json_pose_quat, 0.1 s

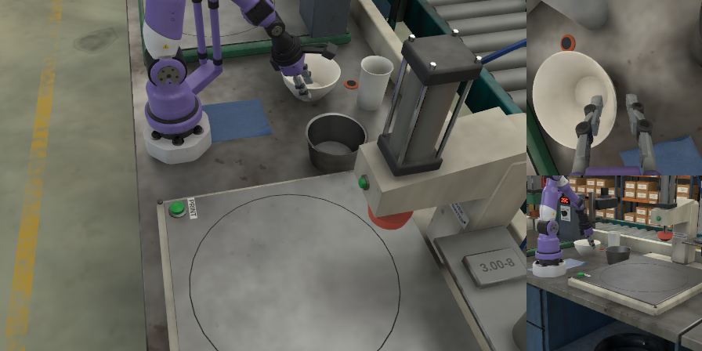R 187 248 870, 23 38 -89, 37 -88 -29, 30. Camera 573 -551 1567, -35 56 -75, 84 54 1
{"arm": {"position": [0.187, 0.248, 0.870], "rotation": [0.175, -0.959, -0.165, -0.150], "gripper": 0.030}}

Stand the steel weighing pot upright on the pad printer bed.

{"arm": {"position": [0.184, 0.235, 0.894], "rotation": [0.173, -0.961, -0.156, -0.152]}}
